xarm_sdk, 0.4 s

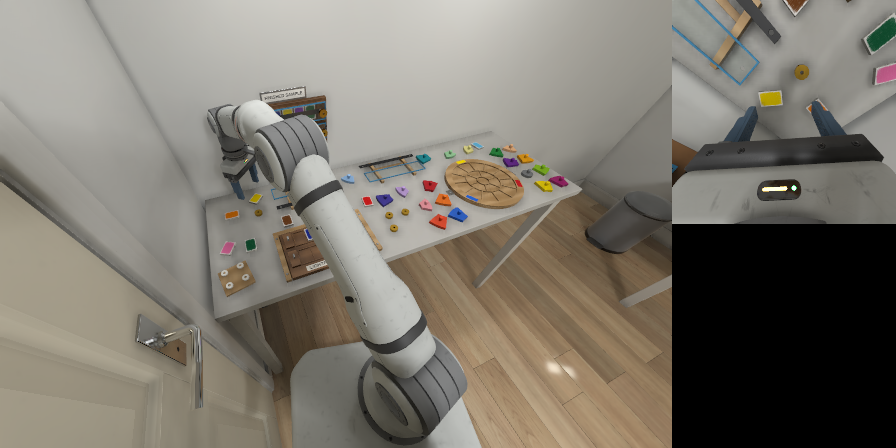R 667 326 905, 1 0 -100, -89 45 0, 78. Base. Camera 1 138 1444, 65 -10 -75, -15 -99 0
arm.set_servo_cartesian([666.8, 325.9, 904.6, -179.7, 0.2, -116.8])
arm.set_gripper_position(605)
base.move(0.0, 0.0, 0.0)

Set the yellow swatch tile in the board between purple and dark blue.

arm.set_servo_cartesian([685.6, 334.2, 872.9, -179.5, 0.4, -116.0])
